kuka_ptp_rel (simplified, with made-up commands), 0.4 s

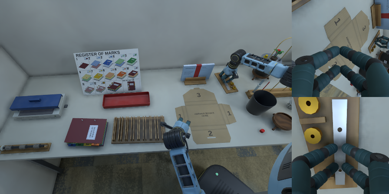R joints 48 51 -50 51 68 -78 -60, 515 -502 25, 1 0 -100, 61 79 0, 5, tips 18 -12 129, 19 10 129, -19 9 129, -19 -11 129. L joints 19 20 -15 110 -120 91 -41, 478 78 169, 18 -66 -73, 20 -70 69, 0, tips 19 6 130, 19 -8 130, -19 -7 131, -19 7 130. Torso joints 740. Base. Camera 343 438 909, 44 -39 -81, -70 -71 -3

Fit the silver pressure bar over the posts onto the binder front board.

R: PTP_REL {A1 -0.02, A2 1.65, A3 0.52, A4 2.98, A5 0.28, A6 -1.58, A7 1.21}
R: GRIP(0.0)
R: SET_thumb({thumb_x 0.0, thumb_y 2.8, thumb_z -0.9})
R: SET_index({index_x 0.0, index_y -3.2, index_z -1.3})
R: SET_middle({middle_x 0.0, middle_y -3.4, middle_z -1.2})
R: SET_ring({ring_x 0.0, ring_y 3.5, ring_z -1.9})
L: PTP_REL {A1 -0.13, A2 0.06, A3 0.07, A4 0.19, A5 0.04, A6 0.01, A7 0.02}
